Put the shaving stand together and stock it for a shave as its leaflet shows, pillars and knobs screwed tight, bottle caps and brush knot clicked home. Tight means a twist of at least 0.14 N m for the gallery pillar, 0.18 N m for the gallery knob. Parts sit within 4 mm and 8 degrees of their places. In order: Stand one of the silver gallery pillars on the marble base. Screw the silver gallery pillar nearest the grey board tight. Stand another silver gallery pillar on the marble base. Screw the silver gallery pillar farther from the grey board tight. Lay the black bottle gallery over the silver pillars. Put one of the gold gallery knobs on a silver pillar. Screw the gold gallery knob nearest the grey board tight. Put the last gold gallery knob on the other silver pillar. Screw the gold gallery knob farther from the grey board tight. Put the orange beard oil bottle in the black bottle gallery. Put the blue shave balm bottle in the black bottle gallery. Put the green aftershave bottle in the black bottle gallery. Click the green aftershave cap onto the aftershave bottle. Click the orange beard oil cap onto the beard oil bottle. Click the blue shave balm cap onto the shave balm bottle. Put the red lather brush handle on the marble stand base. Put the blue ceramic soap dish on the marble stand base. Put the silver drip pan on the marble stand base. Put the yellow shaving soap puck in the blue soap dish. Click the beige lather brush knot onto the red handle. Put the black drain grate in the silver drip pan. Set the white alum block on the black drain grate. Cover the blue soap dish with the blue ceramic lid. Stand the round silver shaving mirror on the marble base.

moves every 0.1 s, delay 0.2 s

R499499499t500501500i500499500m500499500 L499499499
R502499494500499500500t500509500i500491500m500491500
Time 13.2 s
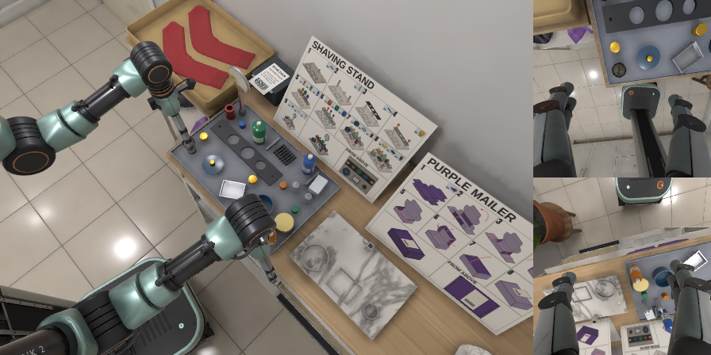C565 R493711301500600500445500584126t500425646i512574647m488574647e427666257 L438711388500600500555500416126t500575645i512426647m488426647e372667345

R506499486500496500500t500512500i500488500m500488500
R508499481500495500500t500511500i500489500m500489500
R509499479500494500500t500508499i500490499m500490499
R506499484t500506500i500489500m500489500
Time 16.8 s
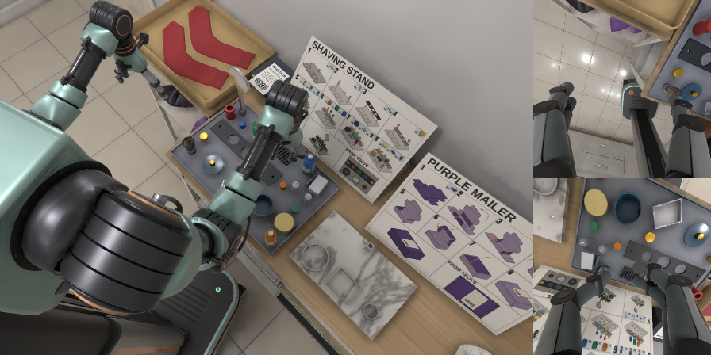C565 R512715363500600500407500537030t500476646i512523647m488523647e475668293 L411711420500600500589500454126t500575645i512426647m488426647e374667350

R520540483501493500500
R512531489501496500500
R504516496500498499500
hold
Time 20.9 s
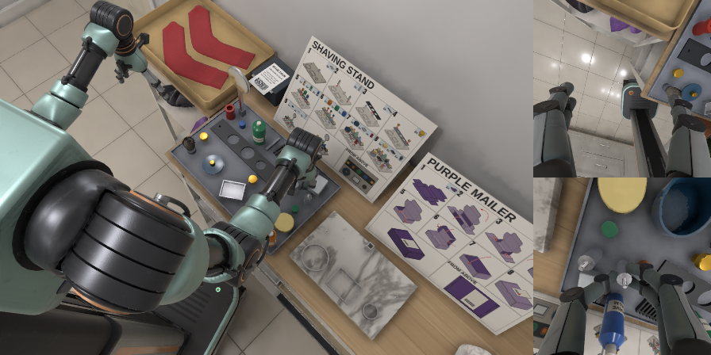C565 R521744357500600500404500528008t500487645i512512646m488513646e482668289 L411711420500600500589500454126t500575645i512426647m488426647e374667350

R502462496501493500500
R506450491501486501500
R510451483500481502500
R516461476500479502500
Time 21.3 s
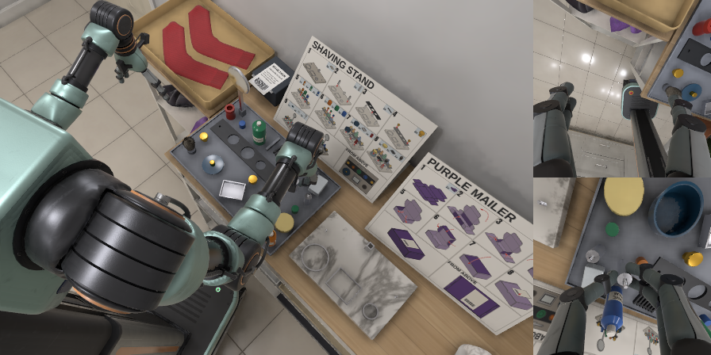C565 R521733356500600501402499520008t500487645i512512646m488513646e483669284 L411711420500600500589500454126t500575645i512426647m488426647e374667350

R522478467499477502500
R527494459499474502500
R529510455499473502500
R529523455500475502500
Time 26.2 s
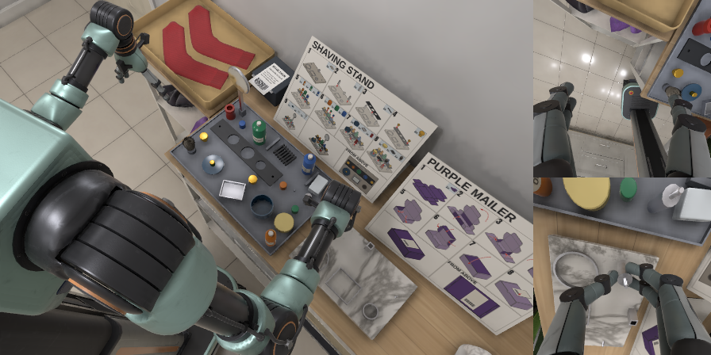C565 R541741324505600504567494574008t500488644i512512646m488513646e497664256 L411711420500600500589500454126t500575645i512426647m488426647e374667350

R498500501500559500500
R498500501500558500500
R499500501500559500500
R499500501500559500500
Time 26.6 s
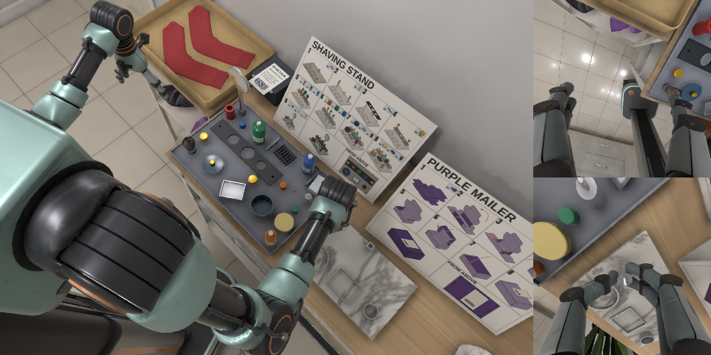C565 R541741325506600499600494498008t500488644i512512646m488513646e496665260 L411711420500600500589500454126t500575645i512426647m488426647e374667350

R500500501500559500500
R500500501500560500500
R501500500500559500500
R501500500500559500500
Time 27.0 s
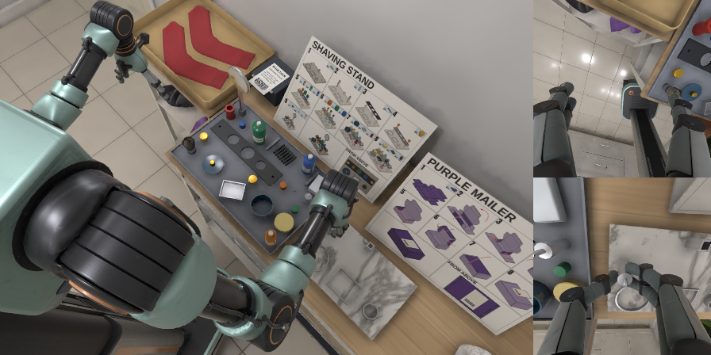C565 R541741325503600495564494423008t500487644i512512646m488513646e497665264 L411711420500600500589500454126t500575645i512426647m488426647e374667350

R501500500500559500500
R501500499500559500500t500522489i500481491
R501500499500544500500t500511496i500491497m500490496
R500499499500521500500t500499500i500500501m500500501
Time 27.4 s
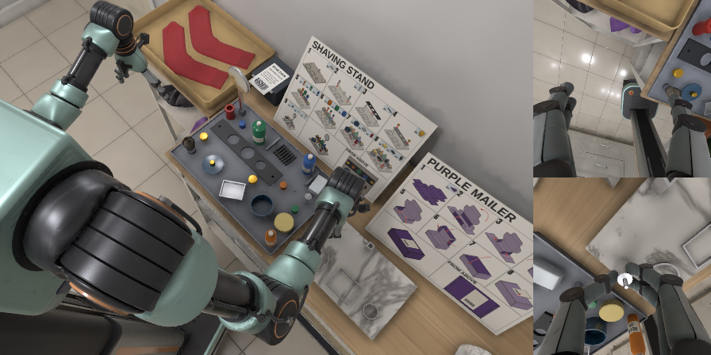C565 R542741326498600494483494402008t500487645i512512646m488513646e499664265 L411711420500600500589500454126t500575645i512426647m488426647e374667350

Rt500498500i500502500m500502500
Rt500498500i500503500m500503500
Rt500497499i500504499m500504499
Rt500495500i500506500m500505500
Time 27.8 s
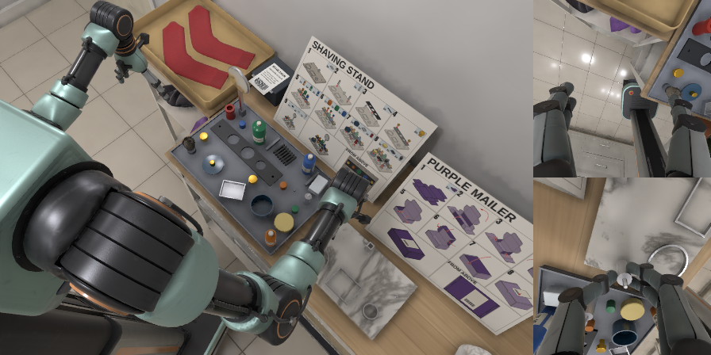C565 R542741325497600494465494406013t500484645i512514647m488515647e499664265 L411711420500600500589500454126t500575645i512426647m488426647e374667350

Rt500494500i500506500
R499498500500498499500t500496500i500504500
R499498500501480500500t500498500i500501500
R498499499501456500500m500501500
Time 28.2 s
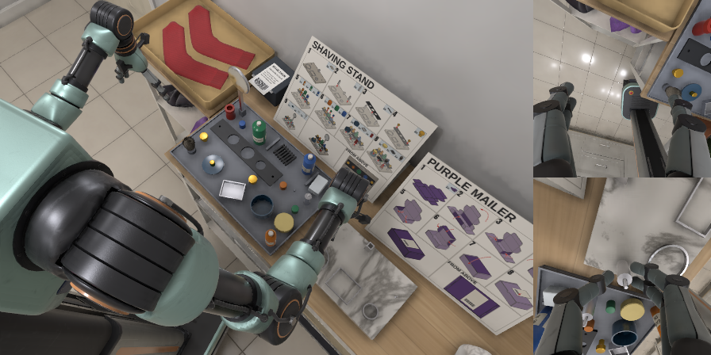C565 R542741326497600494466494406024t500479645i512520646m488519647e499664265 L411711420500600500589500454126t500575645i512426647m488426647e374667350

R497499499501442500500t500500501
R496498499501440500500
R497498499501439500500
R497499498502441501500
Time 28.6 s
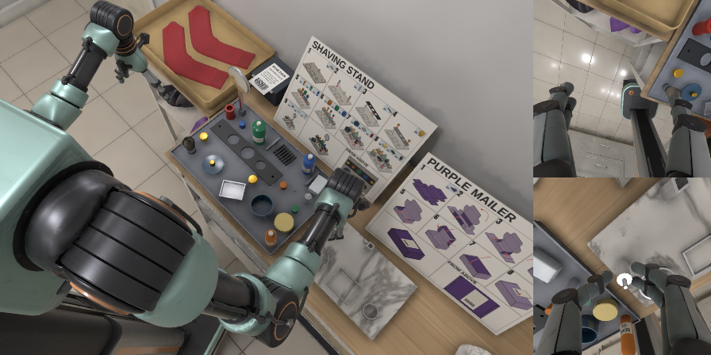C565 R541741326501600495538495408025t500478646i512520646m488520647e498665264 L411711420500600500589500454126t500575645i512426647m488426647e374667350

R498499498502441502500
R499498497501442502500
R499498497501443501500
R499498498501442501500
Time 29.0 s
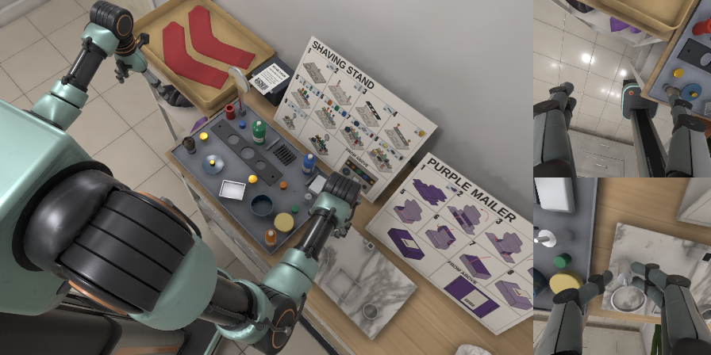C565 R541741325502600498595498469025t500478646i512520646m488520647e497664261 L411711420500600500589500454126t500575645i512426647m488426647e374667350

R500499498500441501500 L499499500
R500499498500442501500
R500499499500442501500
R500499499499442501500
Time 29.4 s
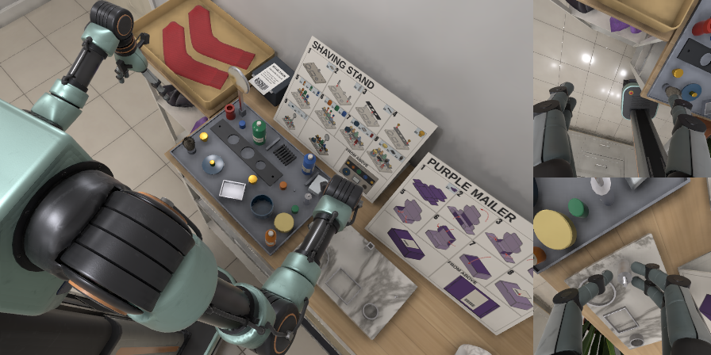C565 R541741324501600500586499550025t500478646i512520646m488520647e498664259 L411711420500600500589500454126t500575645i512426647m488426647e374667351

R501499499499442500500
R501498499500442500500
R501498499500441500500
R500499499500441500500
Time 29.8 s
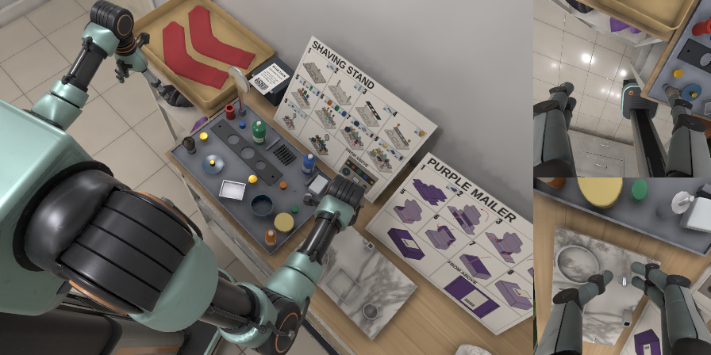C565 R541741324500600500520500598025t500478646i512520646m488520647e499663259 L411711420500600500589500454126t500575645i512426647m488426647e374667351

R500499500500442500500
R500499500500443500500
R500499501500441500500
R500499500500441500500
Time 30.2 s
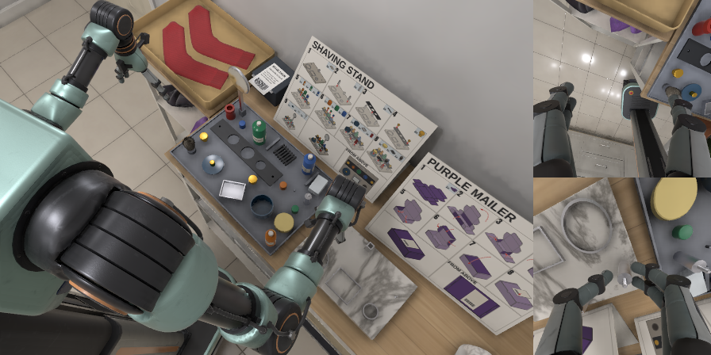C565 R542741324500600500440500580025t500478646i512520646m488520647e499663260 L411711420500600500589500454126t500575645i512426647m488426647e374667351

R500499501500442500500
R500499500500441500500
R499499501500441500500t500503500i500498500m500497500
R499499500500442500500t500506500i500496500m500495500
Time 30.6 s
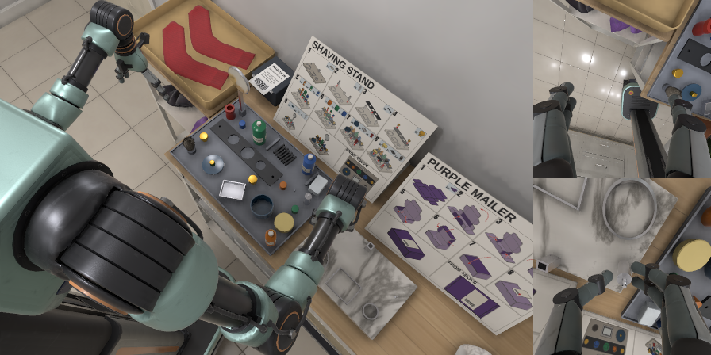C565 R542741325500600500400500506025t500478646i512520646m488520647e499663260 L411711420500600500589500454126t500575645i512426647m488426647e374667351

R498499501500442500500i500496500m500495500
R498499500500458500500t500506500i500496500m500495500
R499499500500481500500t500506500i500496500m500495500
R499499499t500501500i500496500m500495500
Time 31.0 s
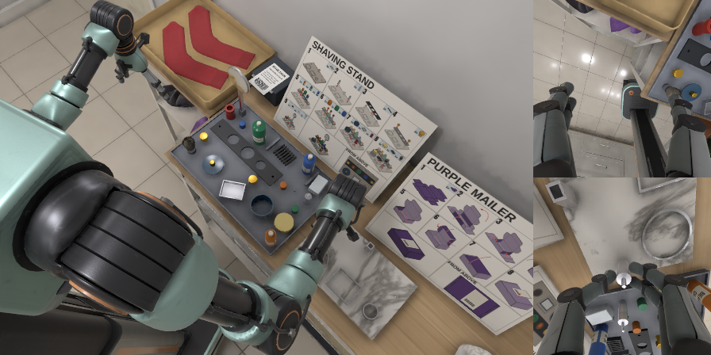C565 R542741325500600500423500436015t500484646i512516646m488515647e499664261 L411711420500600500589500454126t500575645i512426647m488426647e374667351

Ri500495500m500500499
Rt500509496i500495498m500494497
Rt500520491i500490495m500487494
R499499499500507500500t500522489i500488494m500485494
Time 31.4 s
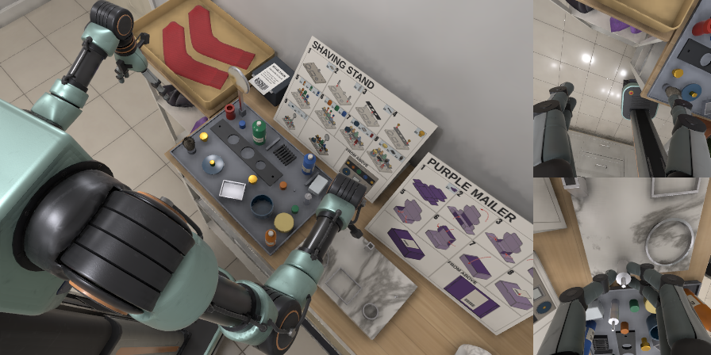C565 R542741325500600500425500433012t500484646i512513647m488514646e499664261 L411711420500600500589500454126t500575645i512426647m488426647e374667351

R499498499500528500500t500521490i500488495
R499498498500547500500t500523488i500486494m500483493
R499498498500555500500t500521490i500487495m500484494
R498498498500558500500t500521489
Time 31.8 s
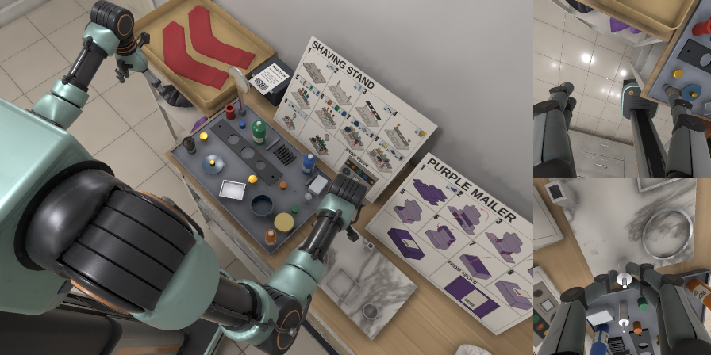C565 R542741325500600500406500465009t500487645i512513646m488513646e499663260 L411711420500600500589500454126t500575645i512426647m488426647e374667351

R498498498500559500500t500524487i500485493m500482492
R498498498500558500500t500526486i500483492m500480491
R498498498500559500500
R498498498499558499500
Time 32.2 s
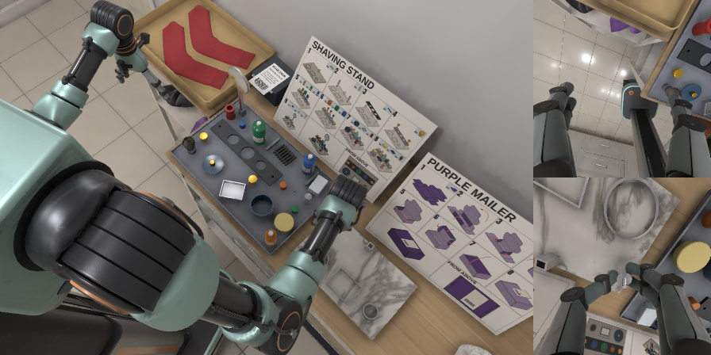C565 R542741324500600500411500546009t500487645i512513646m488513646e499663260 L411711420500600500589500454126t500575645i512426647m488426647e374667351

R497498499499558499500
R497498499500558500500
R498498499501559500500
R498498499500558500500
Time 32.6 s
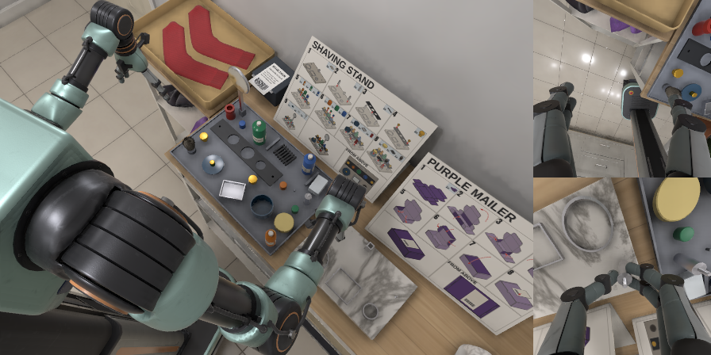C565 R542741324500600500475500597008t500488645i512513646m488513646e499663260 L411711420500600500589500454126t500575645i512426647m488426647e374667351

R498498500500557500500
R498498500500559500500
R498498500500559499500
R499498500499557500500
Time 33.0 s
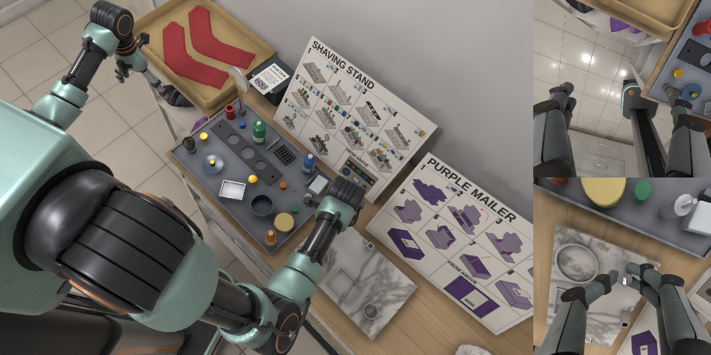C565 R541741324500600500556500583008t500488645i512513646m488513646e499663259 L411711420500600500589500454126t500575645i512426647m488426647e374667351

R499498500500557500500
R499498500500557500500
R499498500500559499500
R500498500500559500500
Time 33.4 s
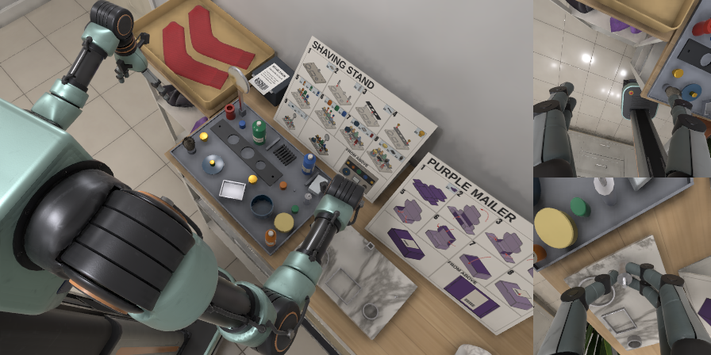C565 R541741325500600500599500514008t500488645i512513646m488513646e498664260 L411711420500600500589500454126t500575645i512426647m488426647e374667351

R500498500500557500500
R500498500500558500500
R500498499500559500500
R500498499500558500500
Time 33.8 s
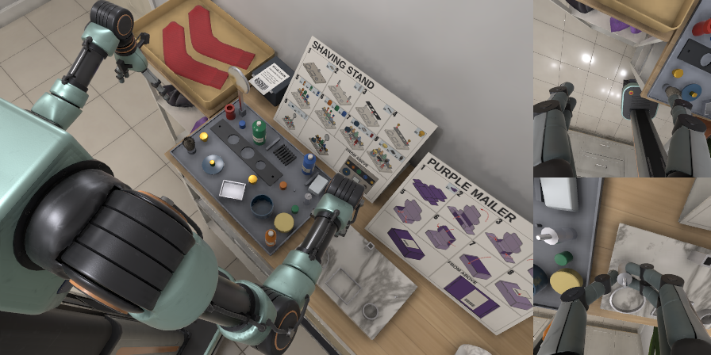C565 R541741325500600500576500435008t500488645i512513646m488513646e498664261 L411711420500600500589500454126t500575645i512426647m488426647e374667351

R500498499500558500500
R500498498500559500500
R500498498500556500500t500521490i500486494m500483493
R499498498499537500500t500508497i500494498m500493498
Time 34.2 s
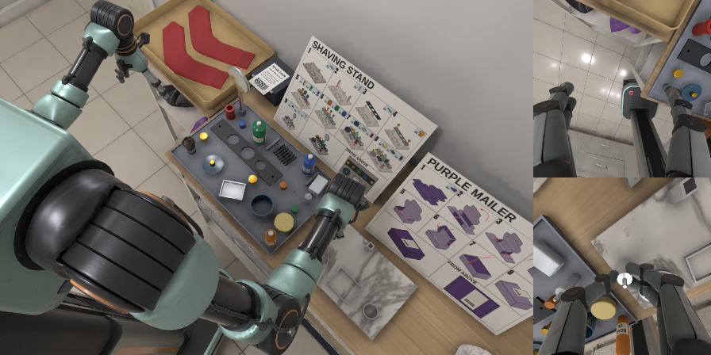C565 R542741326500600500502500400008t500488645i512513646m488513646e499664261 L411711420500600500589500454126t500575645i512426647m488426647e374667351

R499497498t500499500i500501500m500501500
R498497498500503500500t500498500i500502500m500502500
Rt500498499i500504500m500503500
Rt500498499i500504500m500504500
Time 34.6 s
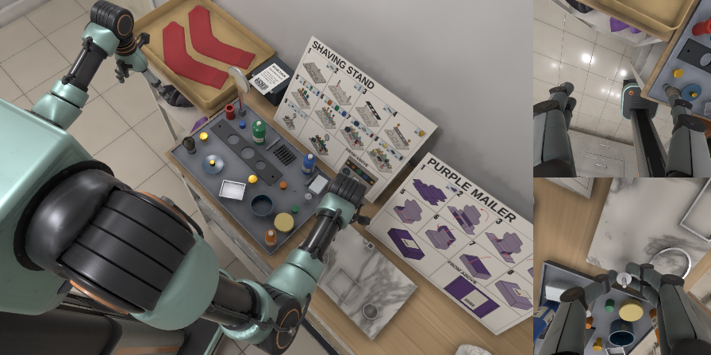C565 R542741325499600500469499405013t500484646i512514646m488515647e499664261 L411711420500600500589500454126t500575645i512426647m488426647e374667350

R499499500t500495499i500506500m500505500
Rt500494500i500504501
R499499500500493499500t500496500
R499499499500472500500t500499500
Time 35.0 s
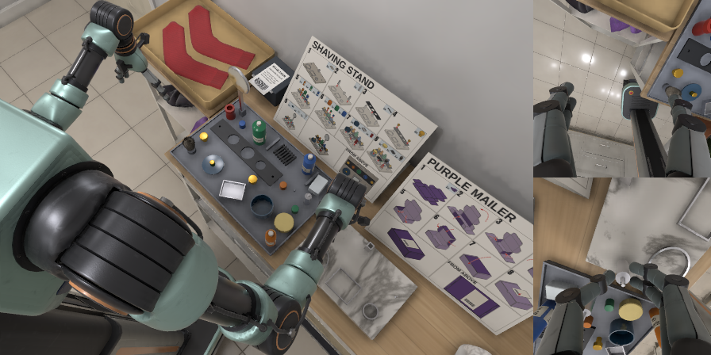C565 R542741325499600500469500405023t500479645i512519646m488519647e499664261 L411711420500600500589500454126t500575645i512426647m488426647e374667351

R498499499500452500500
R498499499500444500500
R497499499500442500500
R498499499500442500500
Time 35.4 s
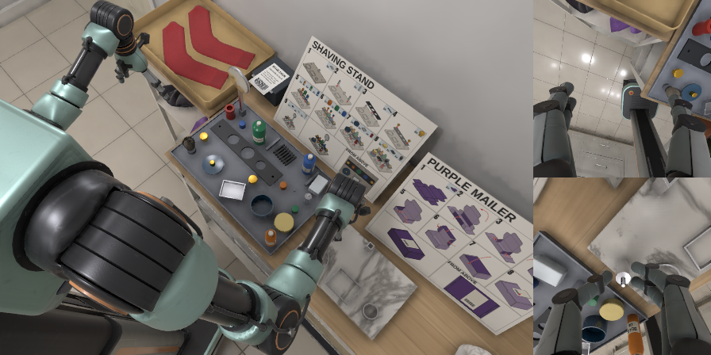C565 R541741325500600499527499404025t500478645i512520647m488520647e498664261 L411711420500600500589500454126t500575645i512426647m488426647e374667351

R498499499500441500500
R498499499500442501500
R498499499500443501500
R499499499501442500500
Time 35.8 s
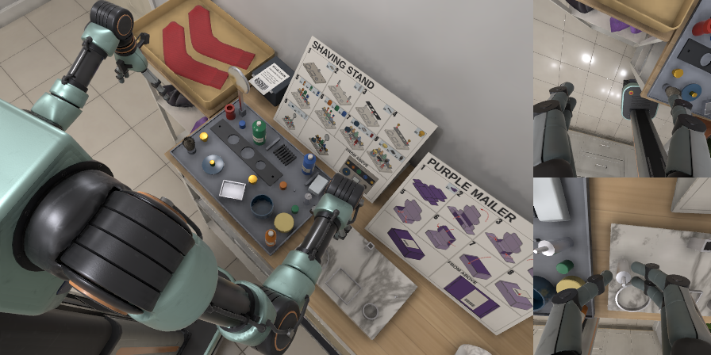C565 R541741325500600499590500456025t500478645i512520647m488520647e498664260 L411711420500600500589500454126t500575645i512426647m488426647e374667351

R500499498501442500500
R500499498500441500500
R500499498500443500500
R500499499500441500500
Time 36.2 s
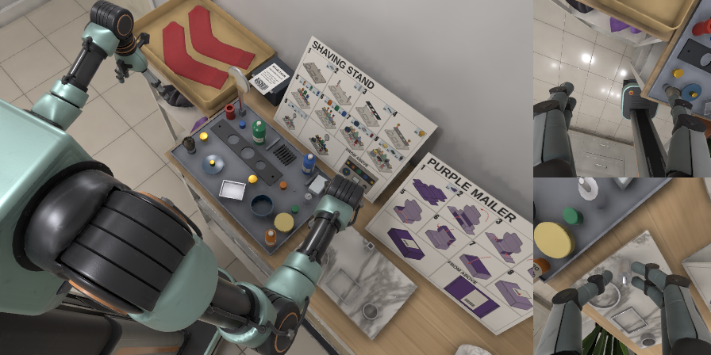C565 R541741324500600500592500538025t500478645i512520647m488520647e498664260 L411711420500600500589500454126t500575645i512426647m488426647e374667351

R500499498500441500500
R500499499500442500500
R501499499500442500500
R501498499500441500500
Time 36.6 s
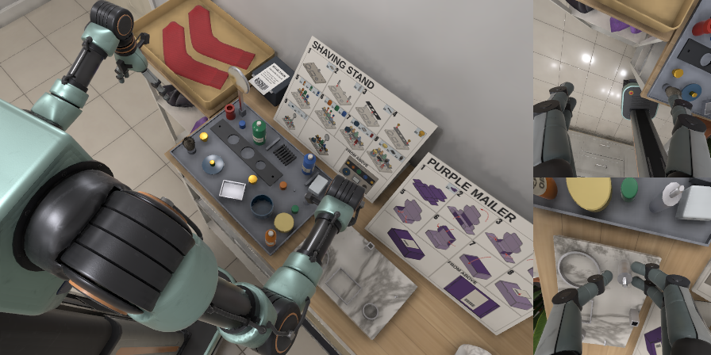C565 R541741324500600500533500594025t500478645i512520647m488520647e498664259 L411711420500600500589500454126t500575645i512426647m488426647e374667351

R501498500500442500500
R500499500500441500500
R500499500500443500500
R500499500500442500500
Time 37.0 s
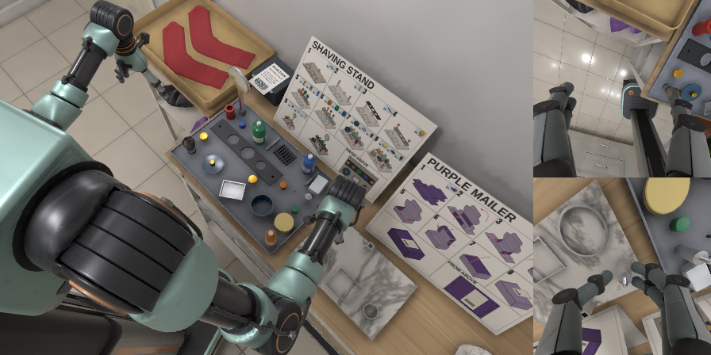C565 R542741324500600500450500587025t500478645i512520647m488520647e499663260 L411711420500600500589500454126t500575645i512426647m488426647e374667351

R500499501500442500500
R499499501500441500500
R499499500500442500500
R499499500500442500500t500504500i500495500m500496500
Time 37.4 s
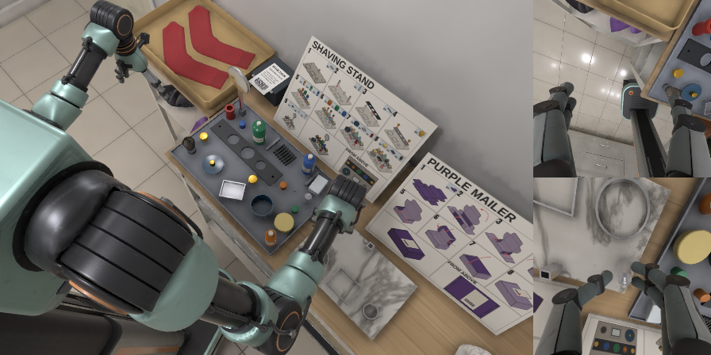C565 R542741325500600500402500520025t500478645i512520647m488520647e499663260 L411711420500600500589500454126t500575645i512426647m488426647e374667351

R499499500500442500500t500505500i500494500m500495500
R498499501500445500500i500494500m500495500
R498499500500463500500t500505500i500494500m500495500
R499499500500484500500t500505500i500494500m500495500
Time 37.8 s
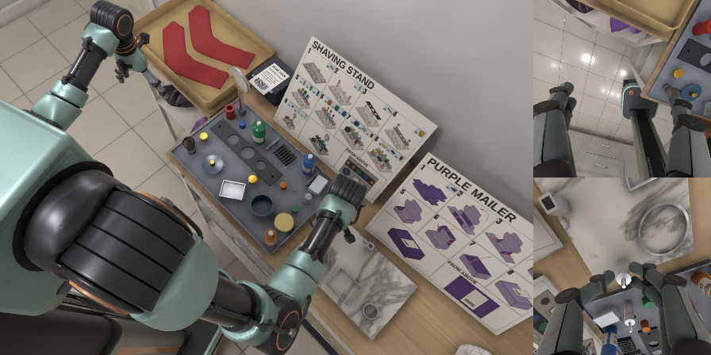C565 R542741325500600500419500441016t500482645i512515647m488516647e499664261 L411711420500600500589500454126t500575645i512426647m488426647e374667351

Rt500502500i500499499m500495500
Rt500504498i500495498m500497499
R499499499500503500500t500514493i500488494m500489495
R499499499500522500500t500522488i500481491m500483491
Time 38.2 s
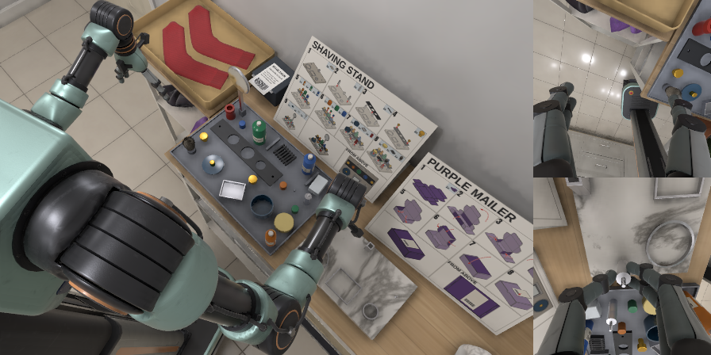C565 R542741325500600500428500431012t500484646i512514647m488514647e499664261 L411711420500600500589500454126t500575645i512426647m488426647e374667351

R500499499500543500500i500482492m500483492
R500498498500555499500t500522489
R499498498500558499500t500524487i500480491m500482491
R499498498500559500500
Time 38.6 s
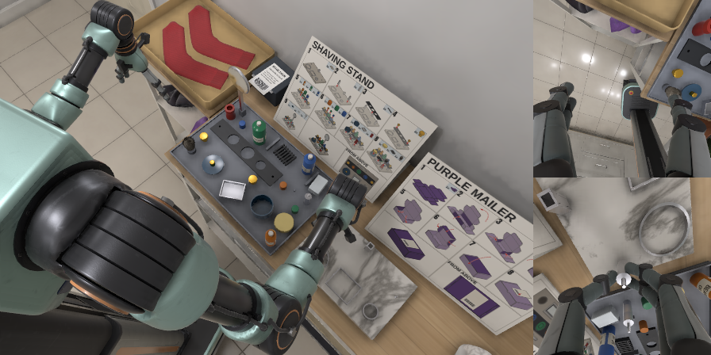C565 R542741325500600500403500475009t500486644i512512646m488512646e499664261 L411711420500600500589500454126t500575645i512426647m488426647e374667351

R499498498500559500500t500524488
R499498498500557499500
R498498498500558499500
R498498498500558500500
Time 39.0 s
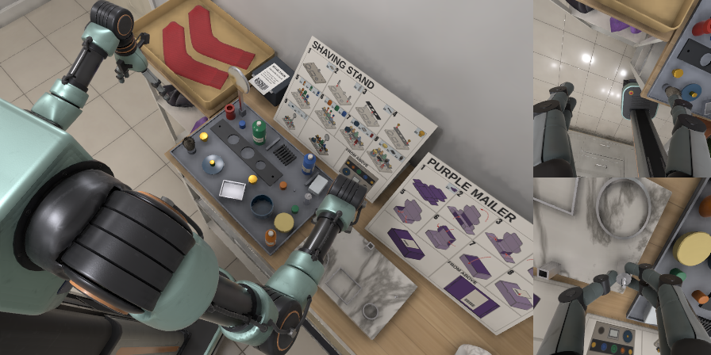C565 R542741324500600500418500557008t500486644i512512646m488512646e499663260 L411711420500600500589500454126t500575645i512426647m488426647e374667351

R498498498500558500500
R498498498500558500500
R498498499500558500500
R498498499500557500500
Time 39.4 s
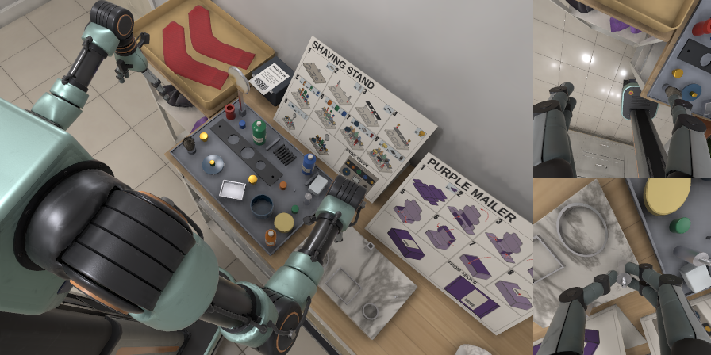C565 R542741324500600500489500599008t500487644i512512646m488512646e499663260 L411711420500600500589500454126t500575645i512426647m488426647e374667351

R498498499500559499500
R498498499499558499500
R498498500500559500500
R498498500500558500500
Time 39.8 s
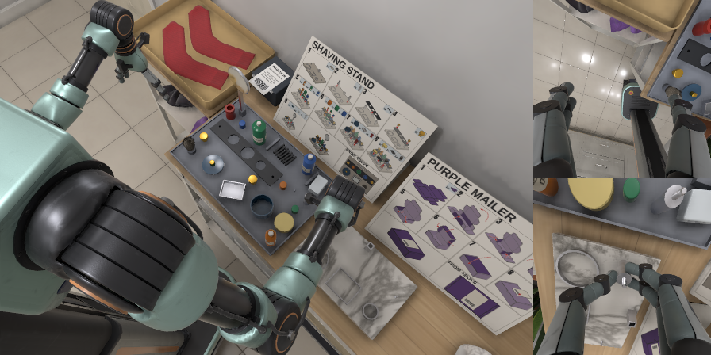C565 R541741324500600500566500575008t500487644i512512646m488512646e498664260 L411711420500600500589500454126t500575645i512426647m488426647e374667351

R498498500500558500500
R498498500500559500500
R499498500500559500500
R499498500500558500500
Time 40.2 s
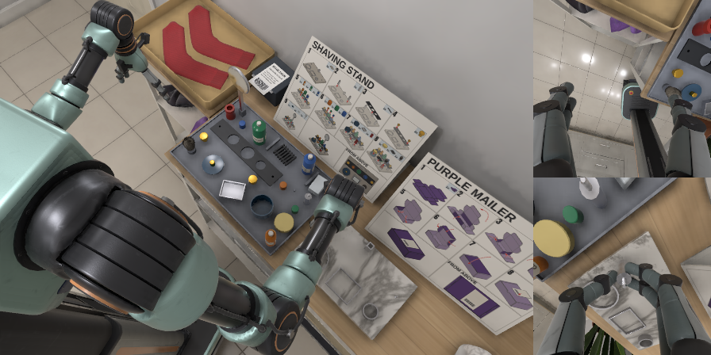C565 R541741325500600500600500500008t500487644i512512646m488512646e498664260 L411711420500600500589500454126t500575645i512426647m488426647e374667351

R499498500500558500500
R499498500500559500500
R499498500500559500500
R500498499500558500500
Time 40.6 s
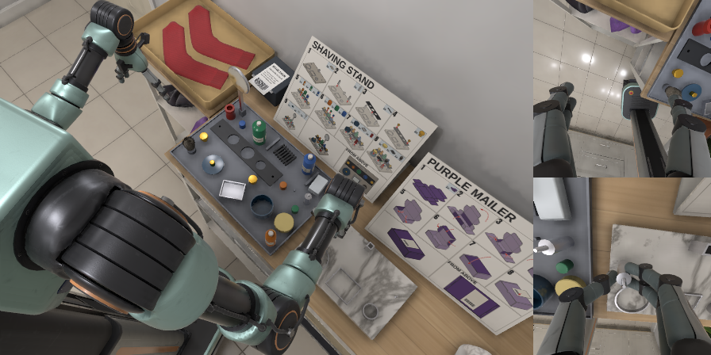C565 R541741325500600500566500425008t500487645i512512646m488512646e498664261 L411711420500600500589500454126t500575645i512426647m488426647e374667350

R500498499500559500500
R500498499500559500500t500522489i500481492m500482492
R499498499500544500500t500511496i500491497m500491497
R499497499500522500500t500499500i500501500m500501500
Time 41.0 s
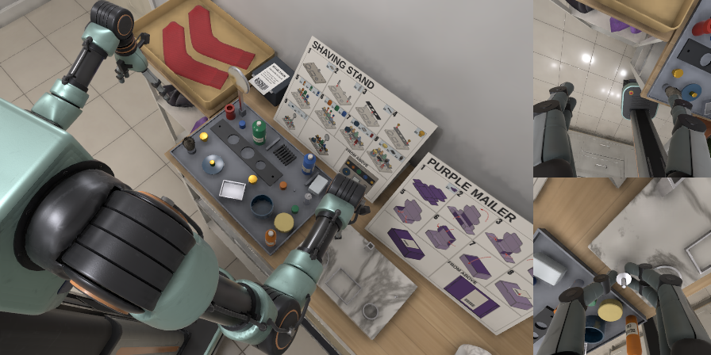C565 R542741325500600500488500401008t500486645i512512646m488512646e499664261 L411711420500600500589500454126t500575645i512426647m488426647e374667351

Rt500499500i500502500m500502500
Rt500498500i500503500m500503500
Rt500497499i500503499m500503499
Rt500495500i500506500m500505500
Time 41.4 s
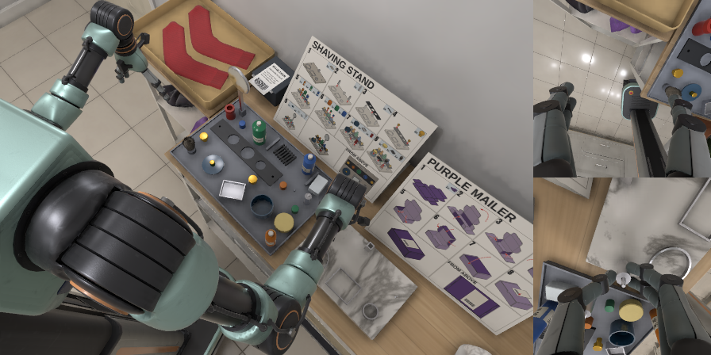C565 R542741325500600500469500405014t500484645i512514647m488515646e499664261 L411711420500600500589500454126t500575645i512426647m488426647e374667351

Rt500495500i500506500
R499499499500497500500t500497500i500504500
R499499499500479500500t500499500
R498499500500457500500m500501500
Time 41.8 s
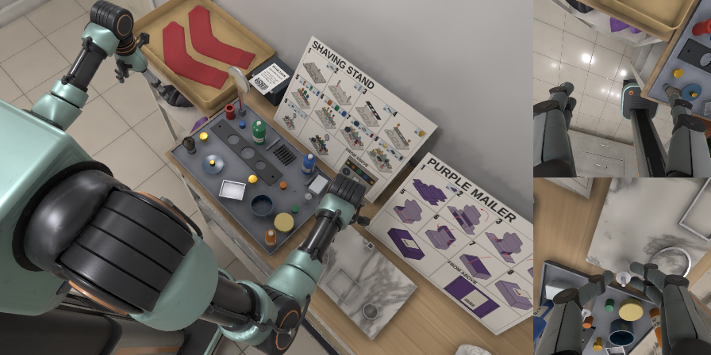C565 R542741325500600500471500404024t500479645i512520647m488519646e499664261 L411711420500600500589500454126t500575645i512426647m488426647e374667351

R498499500500445500500
R498499499500443500500
R498499499500442500500
R497499498500441500500
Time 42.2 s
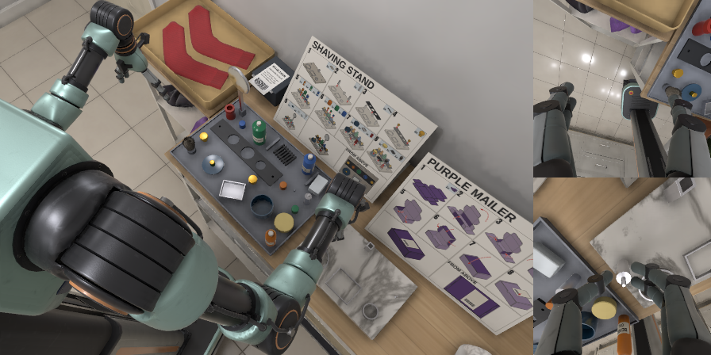C565 R541741325500600499540500408024t500478645i512520646m488520646e499664261 L411711420500600500589500454126t500575645i512426647m488426647e374667351

R498499498500442500500
R499499498500442500500
R499499499501441500500
R499499499501442501500
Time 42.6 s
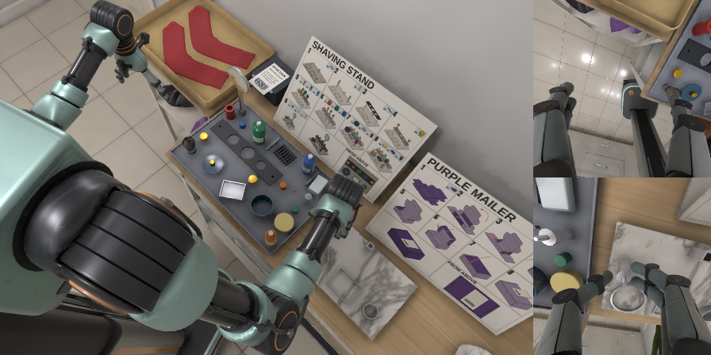C565 R541741325500600499596500470024t500478645i512520646m488520646e498664260 L411711420500600500589500454126t500575645i512426647m488426647e374667351

R499499498500442500500
R500499498500442500500
R500499499500442500500
R501499499500441500500
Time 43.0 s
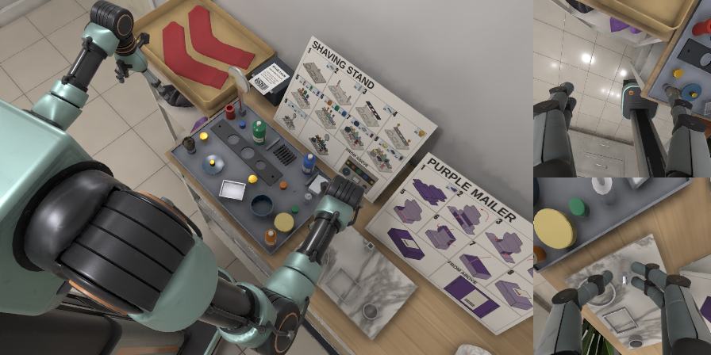C565 R541741324500600500586500551024t500478645i512520646m488520646e498664259 L411711420500600500589500454126t500575645i512426647m488426647e374667351

R500499499500442500500
R500499499500442500500
R501499499500441500500
R501499499500442500500
